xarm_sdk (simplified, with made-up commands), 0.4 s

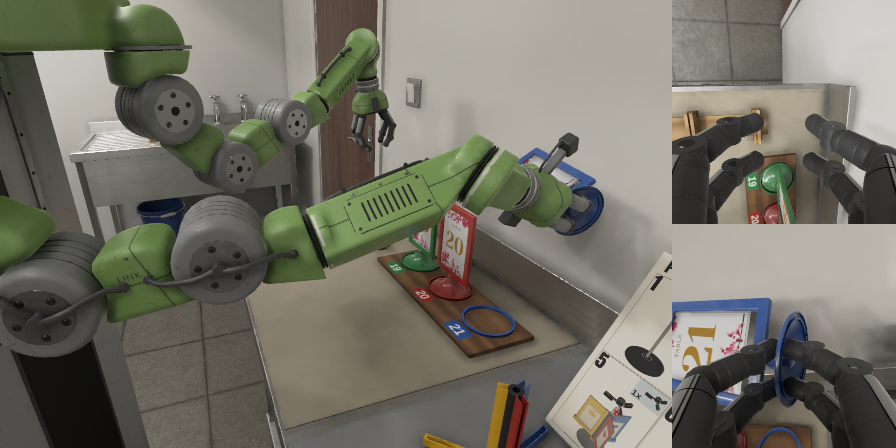R 757 212 300, 62 69 -38, 62 -73 -30, 0, tips 19 -9 145, 18 3 144, -18 6 145, -18 -7 145. L 394 711 280, 11 17 -98, 86 48 18, 33, tips 19 25 147, 18 -25 147, -18 -25 146, -18 25 146. Base. Camera 540 -463 541, -20 90 -40, 98 21 -2
right.set_servo_cartesian([756.8, 212.3, 300.2, -141.6, -61.4, 5.6])
right.set_gripper_position(0)
right.move_thumb(18.9, -9.1, 144.8)
right.move_index(18.4, 3.4, 144.2)
right.move_middle(-18.4, 5.7, 144.9)
right.move_ring(-18.4, -7.1, 145.4)
left.set_servo_cartesian([393.5, 710.5, 280.4, 169.3, -5.5, 120.4])
left.set_gripper_position(224)
left.move_thumb(18.7, 24.7, 146.9)
left.move_index(18.4, -24.6, 146.7)
left.move_middle(-18.4, -25.0, 146.4)
left.move_ring(-18.4, 25.1, 146.5)
base.move(0.0, 0.0, 0.0)

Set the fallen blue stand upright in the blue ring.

right.set_servo_cartesian([756.8, 212.4, 307.6, -141.4, -61.4, 5.4])
right.move_thumb(18.5, 12.7, 131.9)
right.move_index(18.4, -22.8, 128.0)
right.move_middle(-18.4, -24.7, 125.4)
right.move_ring(-18.4, 23.5, 125.6)
left.set_servo_cartesian([393.2, 710.3, 287.4, 169.4, -5.4, 120.4])
left.move_thumb(18.8, 24.8, 146.9)
left.move_index(18.4, -24.4, 146.9)
left.move_middle(-18.4, -25.1, 146.4)
left.move_ring(-18.4, 24.6, 146.4)
base.move(0.1, 0.0, 0.0)
